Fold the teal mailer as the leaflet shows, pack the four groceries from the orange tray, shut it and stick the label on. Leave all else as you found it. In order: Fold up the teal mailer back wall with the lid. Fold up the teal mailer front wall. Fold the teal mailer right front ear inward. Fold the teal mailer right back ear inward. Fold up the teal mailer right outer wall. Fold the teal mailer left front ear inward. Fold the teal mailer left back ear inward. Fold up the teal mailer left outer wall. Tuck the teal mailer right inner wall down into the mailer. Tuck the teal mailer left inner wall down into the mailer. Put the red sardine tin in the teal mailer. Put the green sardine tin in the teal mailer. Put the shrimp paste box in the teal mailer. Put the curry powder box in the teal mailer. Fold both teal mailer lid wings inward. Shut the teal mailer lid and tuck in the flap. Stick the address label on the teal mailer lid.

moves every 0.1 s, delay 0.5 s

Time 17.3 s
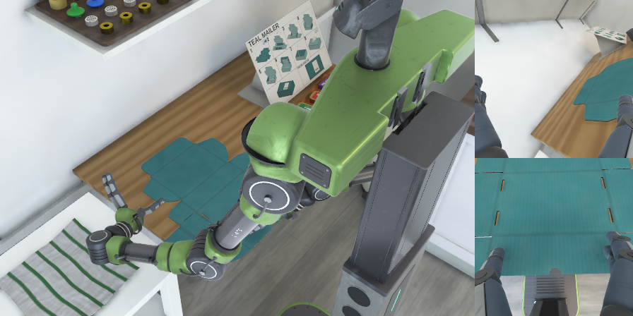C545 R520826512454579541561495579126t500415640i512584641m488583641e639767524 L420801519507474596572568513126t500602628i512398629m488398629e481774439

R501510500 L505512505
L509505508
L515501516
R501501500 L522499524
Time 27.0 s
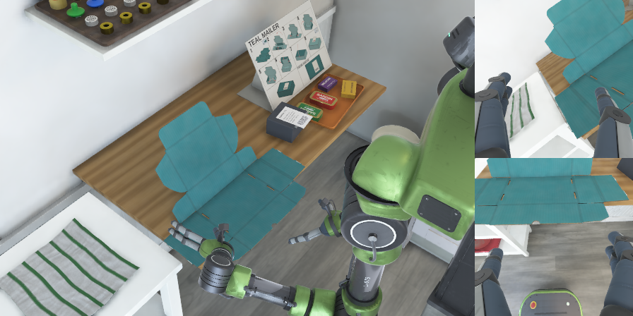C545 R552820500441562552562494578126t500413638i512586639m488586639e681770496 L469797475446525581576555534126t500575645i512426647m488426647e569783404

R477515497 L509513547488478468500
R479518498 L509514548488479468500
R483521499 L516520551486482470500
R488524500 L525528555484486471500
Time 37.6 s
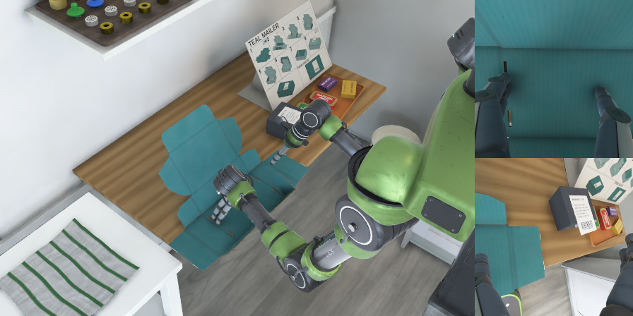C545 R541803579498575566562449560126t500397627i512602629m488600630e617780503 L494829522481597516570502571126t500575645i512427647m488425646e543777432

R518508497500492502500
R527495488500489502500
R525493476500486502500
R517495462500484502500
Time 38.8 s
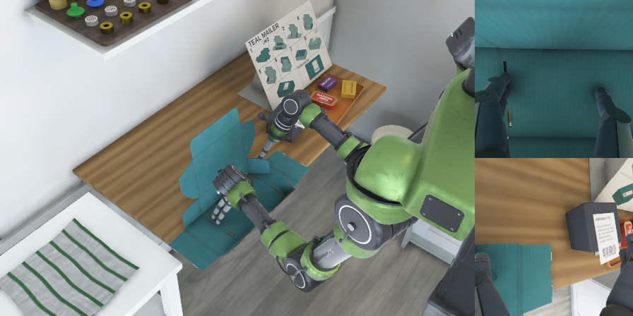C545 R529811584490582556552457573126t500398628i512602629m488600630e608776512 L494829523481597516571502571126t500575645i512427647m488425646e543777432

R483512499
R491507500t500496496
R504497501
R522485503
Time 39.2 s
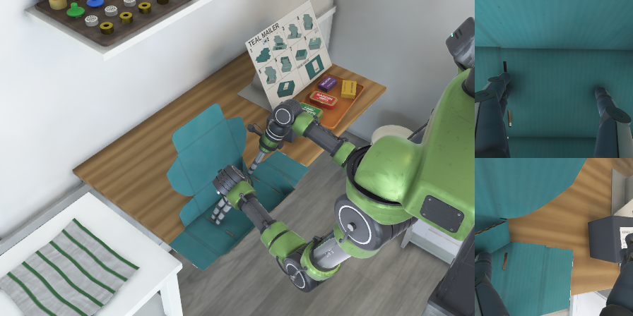C545 R517815575482583553544459580126t500401629i512602629m488600630e605775510 L494829523481597516571502571126t500576645i512427647m488425646e543777432

R536477508501501499500
R543477516501505499500
R542483524502509498500t500497497
R536489532502513497500t500498498
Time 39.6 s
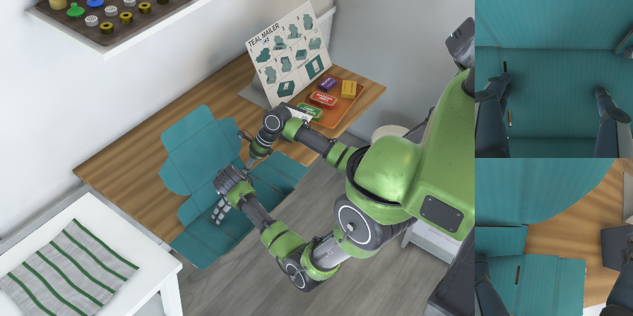C545 R511819574481583553544459580126t500397627i512602629m488600630e601774512 L494829523481597516571502571126t500576645i512427647m488425646e543777432

R525494530501513497500t500499499
R513497520
hold
hold
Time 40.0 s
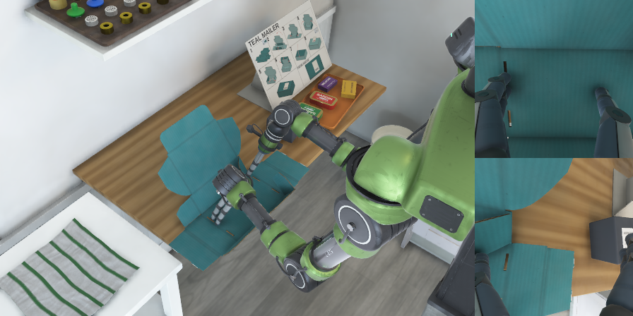C545 R520813576482583553545458579126t500398627i512602629m488600630e606776510 L494829523481597516571502571126t500576645i512427647m488425646e543777432

hold
hold
hold
R500489500t500508505i500492504m500492504
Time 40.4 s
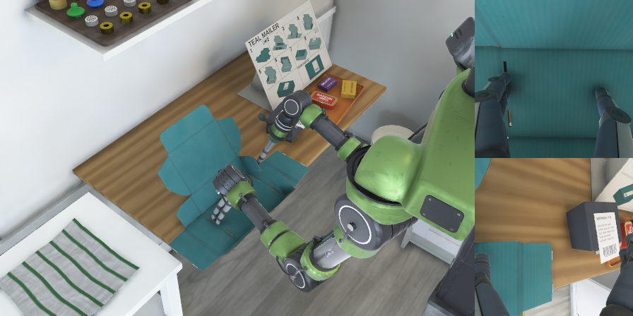C545 R530810586492582556554456572126t500398627i512602629m488600630e608776512 L494829523481597516571502571126t500576645i512427647m488425646e543777432

R503481499500500502500t500513509i500487508m500487508
R519486496498498511500t500513509i500487508m500487508
R538501492496495522500t500512509i500488509m500488509
R553512489494493530500t500512508i500488508m500489508
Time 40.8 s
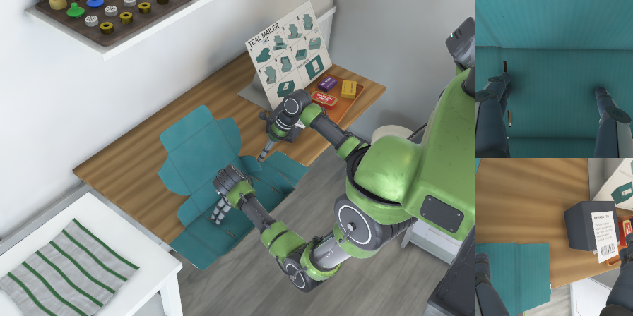C545 R531810586493582556554456572126t500398627i512602629m488600630e608776513 L494829523481597516571502571126t500576645i512427647m488425646e543777432

R558515487494493534500t500512508i500488508m500489508
R558516486495494534500t500513506i500487506m500486505
R557519485497495534500t500512504i500488504m500485503
R556529481504500531500t500512501i500488502m500487501
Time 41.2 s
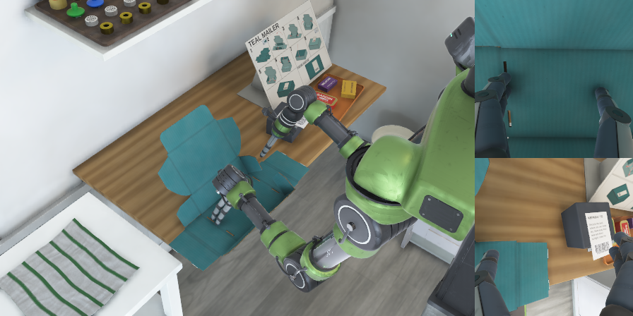C545 R534806586486582555556461573126t500410636i512589637m488588638e609776512 L494829523481597516571502571126t500576645i512427647m488425646e543777432

R554540476512505528500t500505500i500494501m500495500
R552549472517510525500t500504500i500495500m500498500
R546552472520513523500t500503501i500498501m500497501
R525551478520517521500t500511503i500492502m500491502
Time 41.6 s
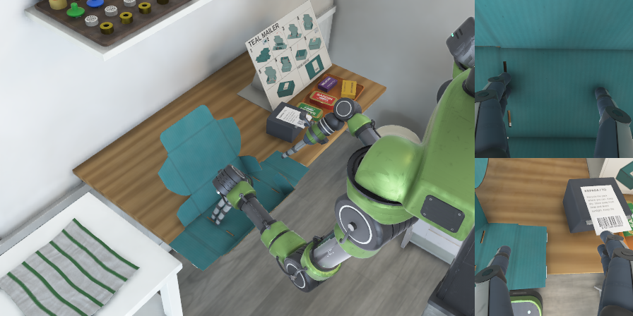C545 R552812581451574547559489580126t500424645i512575645m488573646e630782497 L494829523481597516571502571126t500575645i512427647m488425646e543777432

R503548486519520517500t500503500i500498500m500498500
R489535496512517510500t500509501i500493501m500494501
R486520503506511504500t500495498i500502499m500505499
R489507505i500503499m500504499
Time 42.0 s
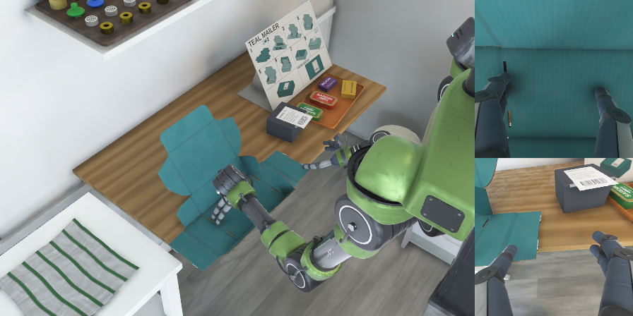C545 R570824574433548557565500576115t500433646i512566647m488565647e638782476 L494829523481597516571502571126t500576645i512427647m488425646e543777432

hold
hold
hold
hold
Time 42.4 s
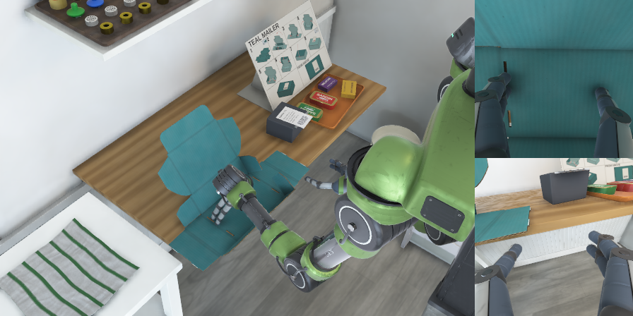C545 R572838570440523577579501561101t500441647i512560648m488559648e640780468 L494829523481597516570502571126t500576645i512427647m488425646e543777432

hold
hold
R499500501
hold
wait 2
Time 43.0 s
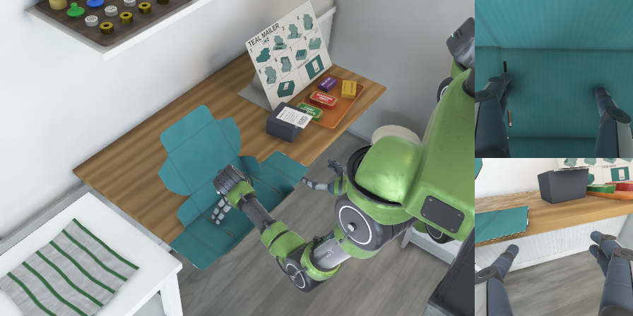C545 R570839571442522578580500560112t500435645i512564647m488564647e642780470 L494829523481597516570502571126t500576645i512427647m488425646e543777432

R499489502
R497479503499500500500
R497474503496500503500
R496475501491499507500
R495474500485497508500
R491471499481494507500
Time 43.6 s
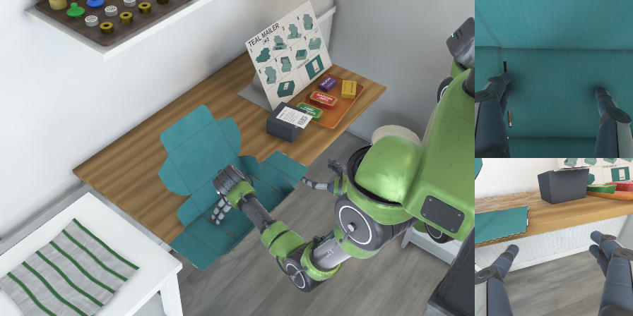C545 R570839571442522578580500560112t500435645i512564647m488564647e641780470 L494829523481597516570502571126t500576645i512427647m488425646e543777432

R487469495479492505500
R483468491478490505500
R479469486478489505500
R475471482479488505500
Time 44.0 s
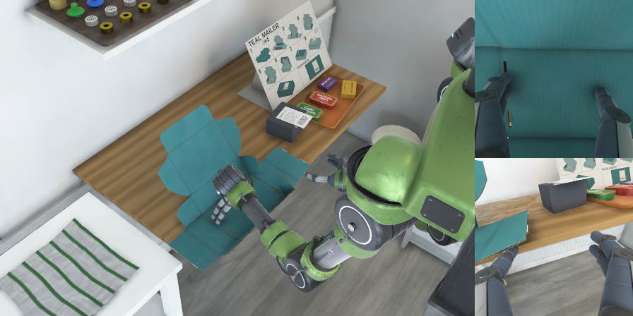C545 R569831572440524576580508560112t500435645i512564647m488564647e642780468 L494829523481597516570502571126t500576645i512427647m488425646e543777432

R471474477479488505500
R467478474480487506500
R465483470481487507500
R464489467482487506500
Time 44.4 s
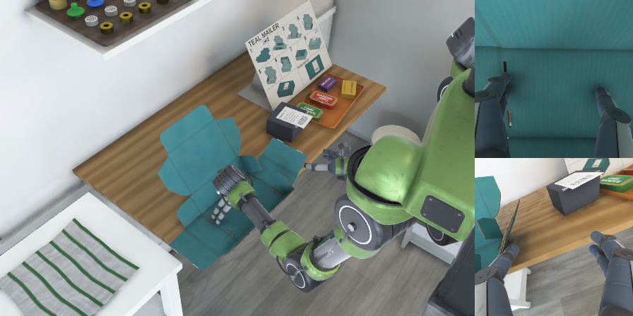C545 R565821570432537563573528563111t500435646i512564647m488564647e642780468 L494829523481597516570502571126t500576645i512427647m488425646e543777432

R465493465485488502500
R468495466489490498500
R473499470494494496500
R478502474
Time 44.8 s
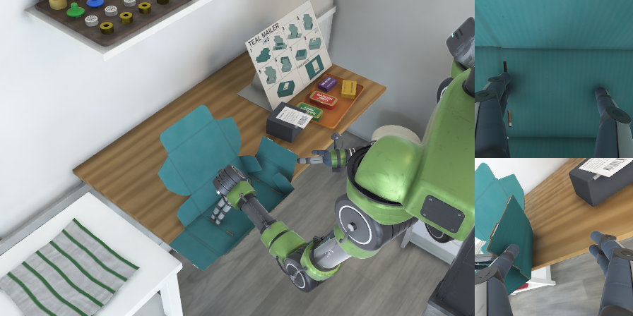C545 R555813562422546542561547563111t500436646i512564647m488564647e642780471 L494829523481597516570502571126t500576645i512427647m488425646e543777432

R485504482499499499500
R493503491
R509499512
R526496531t500498500
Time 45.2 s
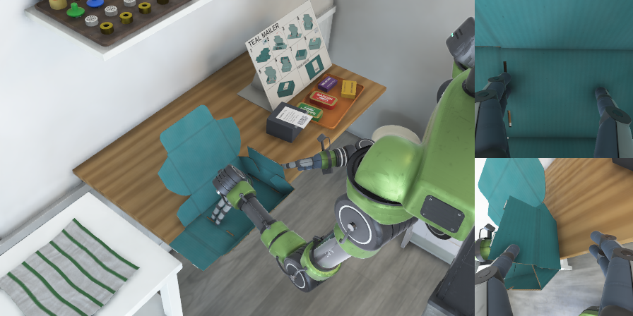C545 R543810550417550523553559562111t500436646i512564647m488564647e643781475 L494829523481597516570502571126t500576645i512427647m488425646e543777432

R539502547t500498500
R546512554
R546526554
R544533551501500498500t500501500
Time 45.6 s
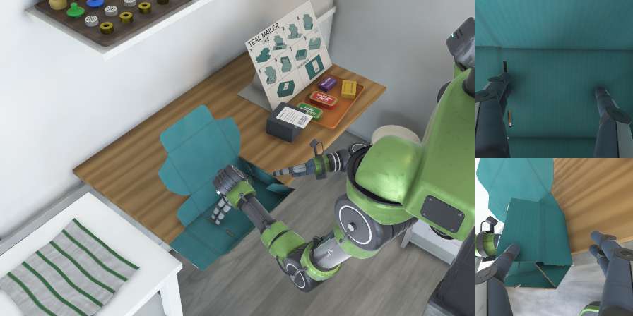C545 R539811544417552521553559561111t500436646i512564647m488564647e645781475 L494829523481597516570502571126t500576645i512427647m488425646e543777432

R545520548505499493500
R545497545510498487500
R533469533514498482500t500501500
R513449518515498479500
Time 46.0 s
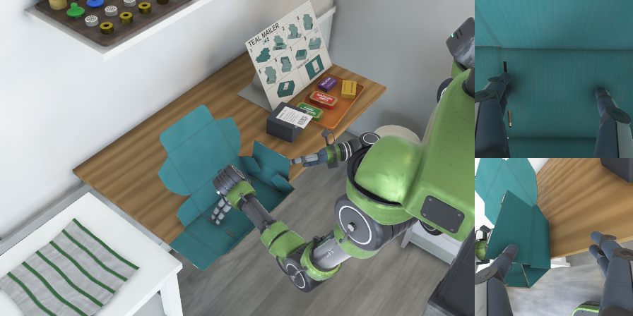C545 R551813559417551521552559562113t500433646i512564647m488564647e639782478 L494829523481597516570502571126t500576645i512427647m488425646e543777432

R487438503517499477500
R470436495517499478500
R472453493513499485500
R483474496
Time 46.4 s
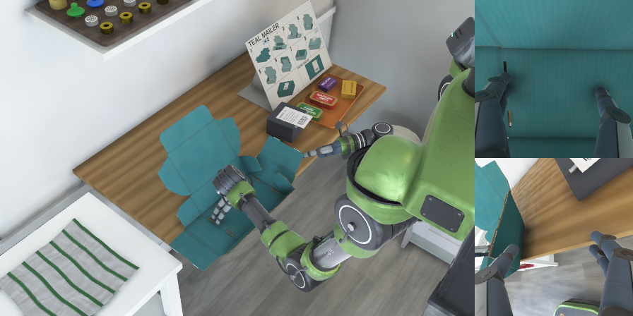C545 R566817576421556523555550566112t500434646i512564647m488564647e634783489 L494829523481597516570502571126t500576645i512427647m488425646e543777432

R494492498502500498500
hold
hold
hold
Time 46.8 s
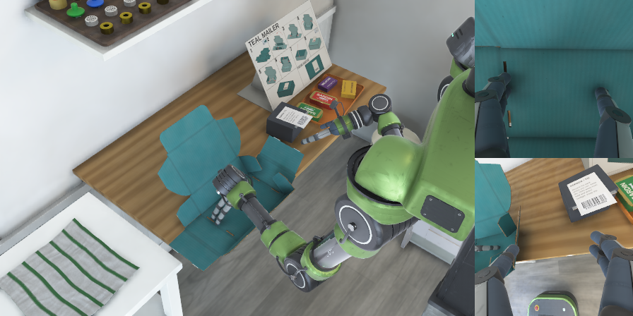C545 R563798578437569534563521574111t500435646i512564647m488564647e634783491 L494829523481597516570502571126t500576645i512427647m488425646e543777432

hold
hold
hold
hold
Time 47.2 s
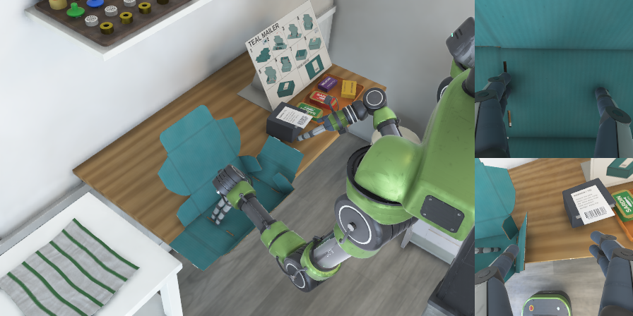C545 R561794577439571537564516575111t500435646i512564647m488564647e633783492 L494829523481597516570502571126t500576645i512427647m488425646e543777432

L501496498t500502499i500497499m500499500
L500482497t500513493i500486493m500488494
R500500499 L496458493t500524485i500475486m500476486
R498499496500500499500 L490439485500500502500t500525483i500474483m500475483
R484498485499499495500 L483439467499501507500
R467496473498498491500 L477452451498501514500t500507493
R454495464498497488500 L471469437497501520500
R449495460498496487500 L468480431497501524500
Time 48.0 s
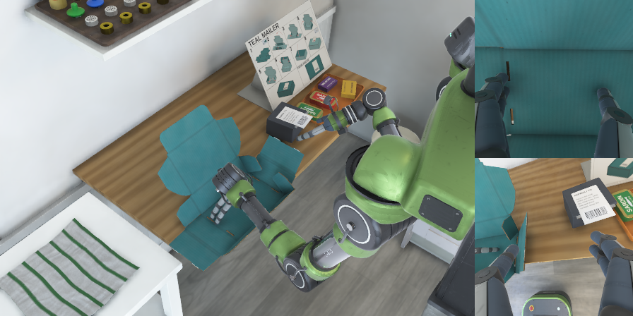C545 R560795577439571537564516575111t500435646i512564647m488564647e634783492 L494826522481597515570503571126t500582642i512420644m488419644e543777432

R447495459498496487500 L466486427496502526500
R447495460497496487500 L466487426496502527500
R448495460497497487500 L467488426496502527500
R449495460497497487500 L468489426496501527500
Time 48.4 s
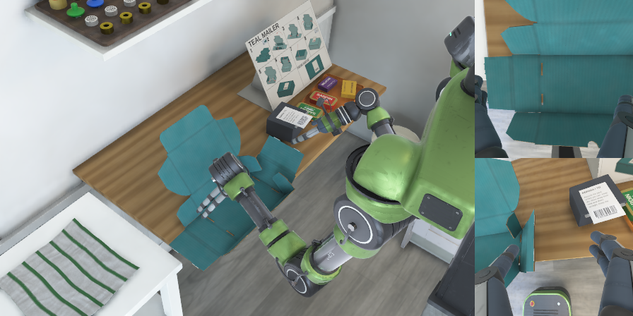C545 R554794572444575535564513576111t500435646i512564647m488564647e633783492 L487807511471595515570510570126t500603627i512398629m488398629e544778429

R449496460497497487500 L472493426496499527500
R450500460497496488500 L481500428497497525500
R455513463498497490500 L504516437498490519500
R463529467498498493500 L529532449499484511500
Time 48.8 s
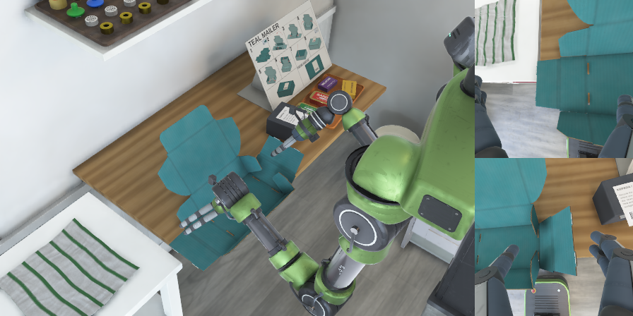C545 R536793558455584531562505578111t500435646i512564647m488564647e628782497 L475802487445583513565533568126t500601628i512398629m488398629e552781416

R474544474 L546544458501479506500
R484554481 L553546467502479504500
R492560488 L550541492502482503500
R497560494 L543532518501488502500
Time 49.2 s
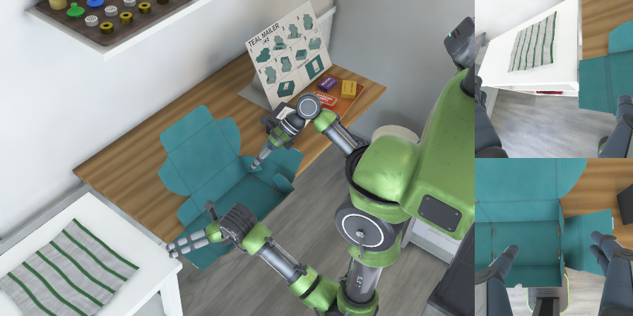C545 R518793545468591526560498580111t500435646i512564647m488564647e615780503 L466800462423564509552553567126t500601628i512398629m488398629e566783403

R500544498 L528520525501493501500
R500523500
hold
hold
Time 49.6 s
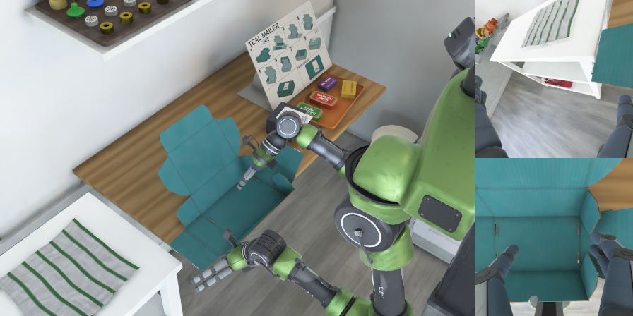C545 R509808536472593525559496581111t500435646i512564647m488564647e610779501 L480813448419558491531555577126t500601628i512398629m488398629e586778388

L502499499
hold
hold
hold
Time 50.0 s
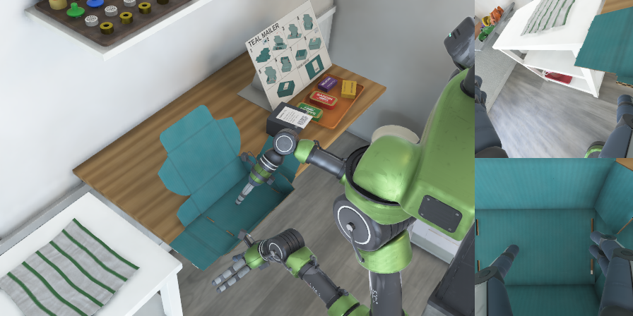C545 R508821536472593525558496581111t500435646i512564647m488564647e612779500 L489820454419556484523555580126t500601628i512398629m488398629e582777380

R501499500
hold
hold
hold
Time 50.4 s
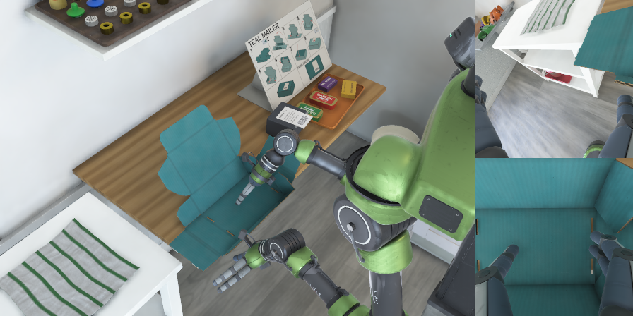C545 R509821535472593525558496581111t500435646i512564647m488564647e613780500 L489820454419557485523555580126t500601628i512398629m488398629e582777380

hold
hold
R501509500
R502518500 L500498500
R502521499 L498497500
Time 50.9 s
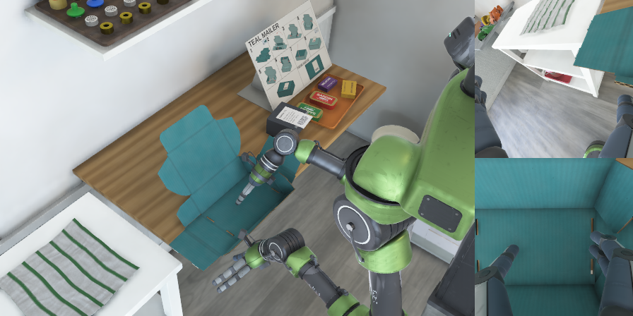C545 R509821535472593525558496581111t500435646i512564647m488564647e613780500 L489820454419557485523555580126t500601628i512398629m488398629e582777380

R502518499 L496497500
R501514500 L495496501
R501511500 L493495502
R501509500 L487491506499500499500
L480487512498501498500
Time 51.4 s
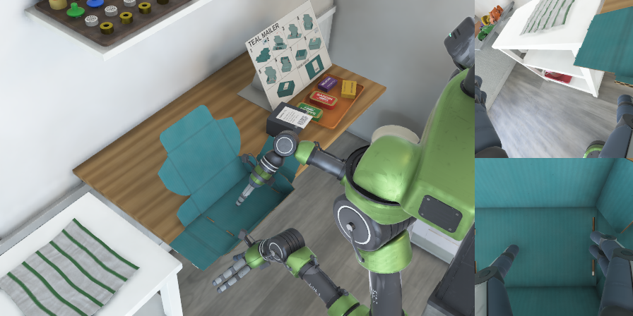C545 R509824535472593525559496581111t500435646i512564647m488564647e613780500 L489820454419557485523555580126t500601628i512398629m488398629e582777380

L473482523497505497500
Rt500499500 L469479535496511495500
L468478547494522495500t500502498
L470479558493533495500t500503498
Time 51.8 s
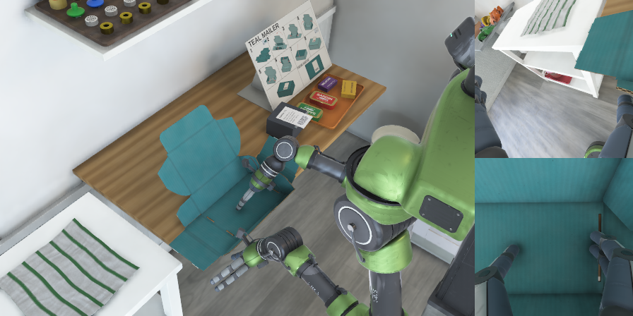C545 R509828535471593525558496581112t500435646i512564647m488564646e613780499 L487819455419557485523555580126t500601628i512398629m488398629e582778382

L479483565493540495500
Rm500498501 L490488568493543496500t500503498
Rt500498500 L505494567493545497500
L517500562494544498500
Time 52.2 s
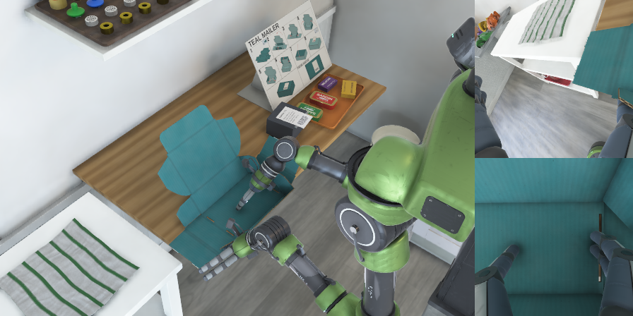C545 R509828535471592525558497581111t500436646i512564647m488565646e613780499 L479814461420559487529557577126t500601628i512398629m488398629e576781391

L526506551496540499500t500501499
L529509538498533499500
L528511521500522499500t500500499
L525511508
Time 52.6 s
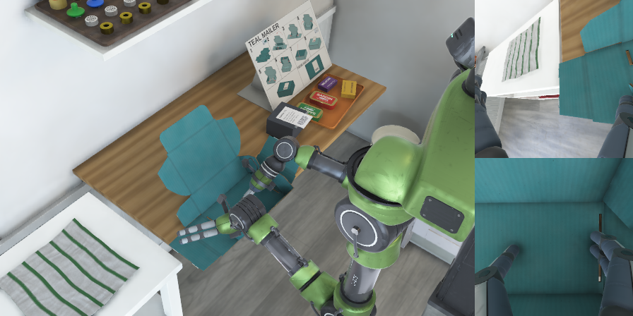C545 R509828535471592525558497581111t500436646i512564647m488565646e613780499 L471808482424563515560560553126t500603627i512398629m488398629e562783406

L516508501t500500498
Rm500498502 L508504499
hold
Lt500507494
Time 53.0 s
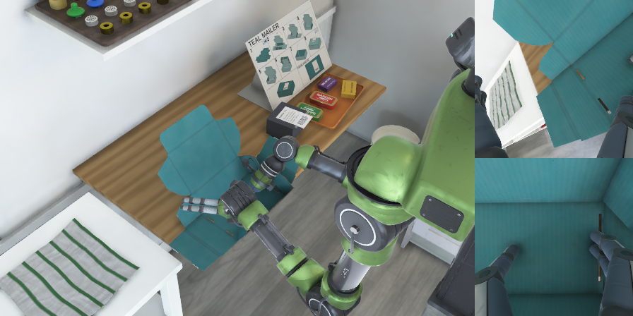C545 R509828535471593525558497581112t500435646i512564647m488564646e613780499 L479809501439566544577561515126t500604626i512398629m488398629e556782413

Lt500509492
Lt500510492
Rm500497501 Lt500509492
Lt500508492
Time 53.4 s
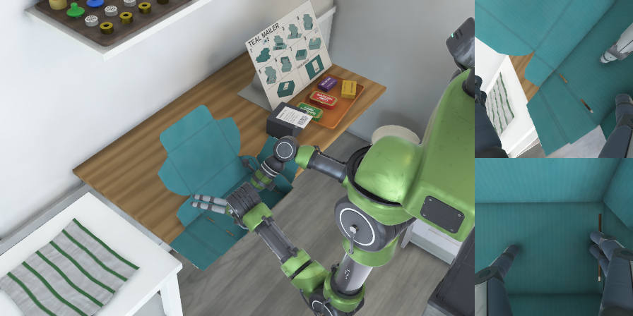C545 R509828535471592525558497581112t500435646i512564647m488564646e613780499 L485812504444566550579561508126t500598630i512398629m488398629e558782411

Rt500498499m500497500 L495497498500497500500t500506494
L481489492500490500500
Rt500498499 L468481481500480500500
Rt500498500 L466478461502468500500
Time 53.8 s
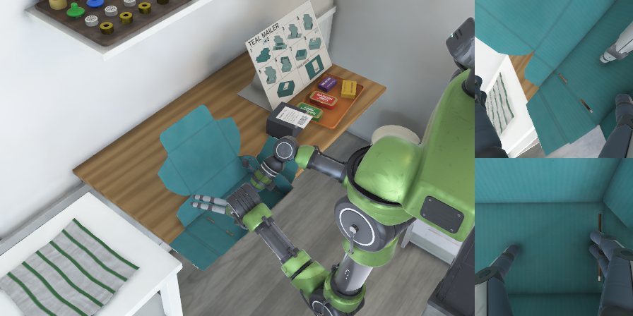C545 R509828535471593525559496581112t500435646i512564647m488564647e613780499 L485812504444566550579561508126t500600629i512398629m488398629e558782411

L474480442504458501500t500502497
L489485427507453502500t500499501
L492488436506455501500
Rm500497502 L479493469503464494500t500501499
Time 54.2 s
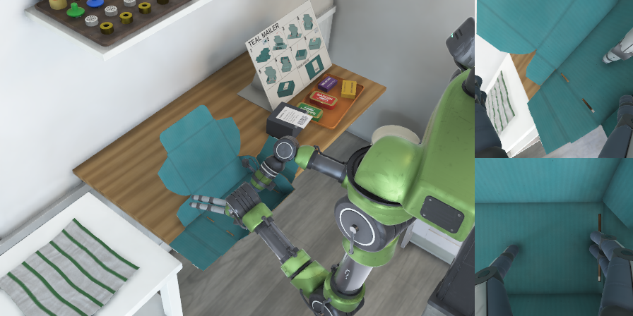C545 R509828535471593525559496581112t500435645i512564647m488564646e613780499 L483811503442566548579561511126t500604626i512398629m488398629e558782412

L459495505500472488500
R501509500t500499500 L446497528498477483500
L442497536497480482500
L443497539497484485500
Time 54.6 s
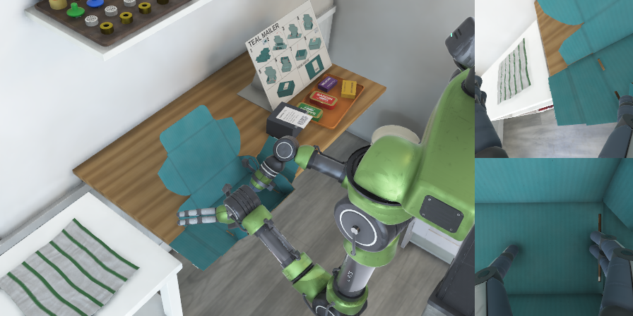C545 R509828535471593525559496581112t500434645i512564647m488564646e613780499 L473804485427565522566560545126t500602627i512398629m488398629e561783407

L446499539498489489500
L449502540
L456512536
L470531526
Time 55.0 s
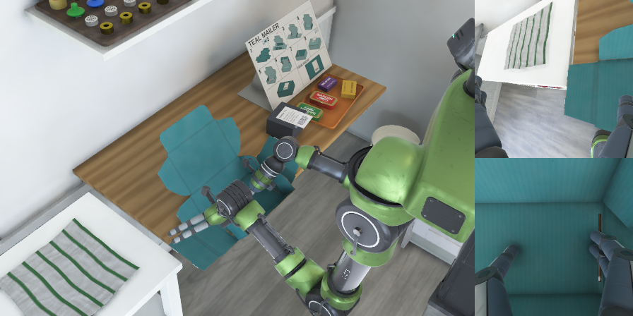C545 R509828535471592525559496581112t500434645i512564647m488564647e613780499 L463803480431572495550553569126t500602627i512398629m488398629e552782415

L485541511501502500500
L497529494501504500500
Rt500500501 L505509482502507500500
L514495476502511500500
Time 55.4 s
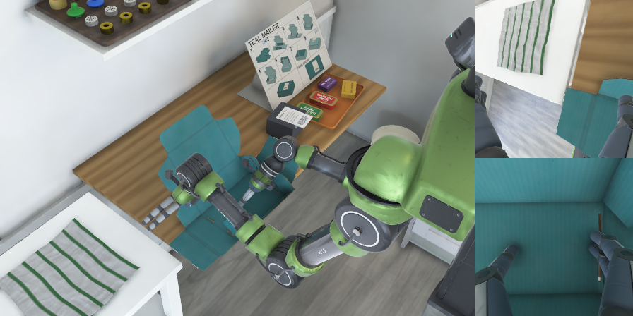C545 R509828535472593525559496581112t500434645i512564647m488564647e613780499 L444803493444581483546548575126t500602627i512398629m488398629e530772434

L525492477502514500500
Rt500499500m500498501 L539494487502516500500
Rt500504501i500497501m500496501 L546496500502517500500
Rt500509501i500493501m500492501 L545499516502517500500
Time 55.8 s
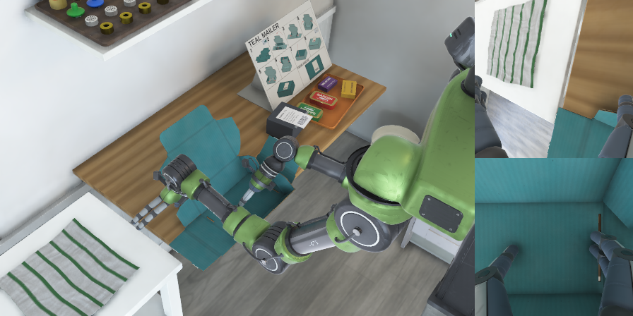C545 R509828535472593525559496581112t500434645i512564647m488564647e613780499 L436813498445582483547547574126t500602627i512398629m488398629e524767439

Rt500514502i500490502m500488502 L537503527502516499500t500502498
Rt500513502i500492501m500489502 L528508535502513499500t500503498
Rt500510501i500498500m500490502 L520513538502510499500
R502509501501500499500t500506501i500502499m500492502 L513517538
